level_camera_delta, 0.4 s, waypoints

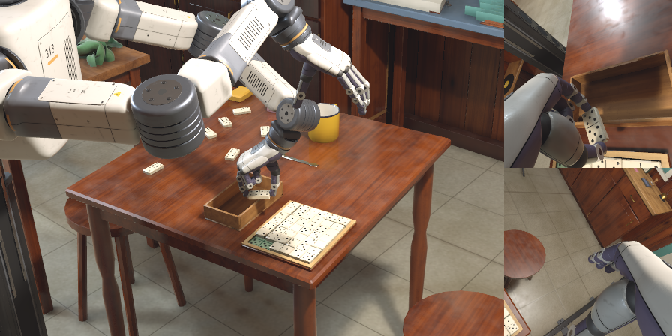R 113 609 1302, 0 100 0, 99 0 -13, 96, tips 15 -12 123, 21 106 124, 4 106 125, -13 107 122, -28 104 102. L -28 913 1502, 5 100 -1, 99 -5 -15, 29, tips 15 -17 124, 16 -77 125, 6 -45 63, -10 -42 56, -22 -41 51. Base. Camera 983, -2 49 87, 100 5 0

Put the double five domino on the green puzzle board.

R500500500500500500500 L498510405500545498486t500488499i500512499m500500500r500500500l500500500 B500500500
